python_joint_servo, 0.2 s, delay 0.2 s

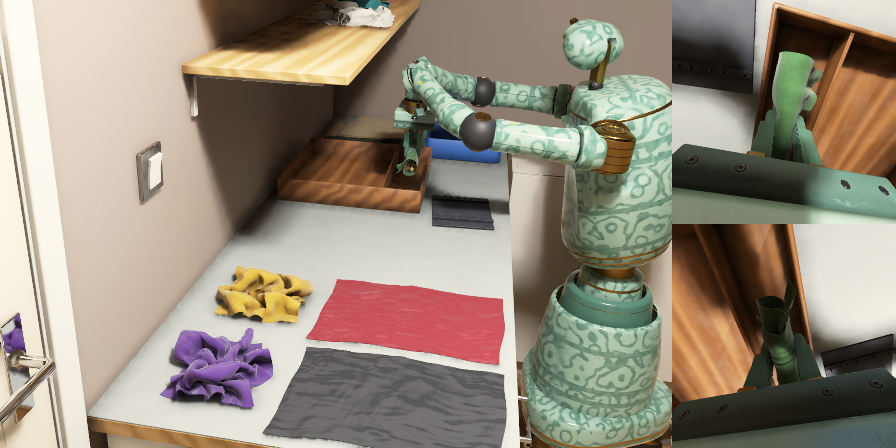R joints 104 14 -69 72 136 -140 22, 599 -75 125, 0 0 -100, -100 2 0, 26. L joints 109 10 -76 68 136 -133 17, 601 49 132, 0 1 -100, 100 0 0, 22. Torso joints 193. Base. Camera 458 2005 740, 16 -91 -39, -98 -19 3
right.servo_j([1.816, 0.239, -1.207, 1.257, 2.376, -2.441, 0.379])
right.gripper.move(0.026)
left.servo_j([1.901, 0.174, -1.319, 1.178, 2.380, -2.328, 0.290])
left.gripper.move(0.022)
torso.move(0.193)
base.move(0.000, 0.000, 0.000)

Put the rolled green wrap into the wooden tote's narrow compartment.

right.servo_j([1.743, 0.243, -1.196, 1.287, 2.282, -2.402, 0.348])
right.gripper.move(0.024)
left.servo_j([1.835, 0.190, -1.317, 1.227, 2.300, -2.276, 0.279])
left.gripper.move(0.019)
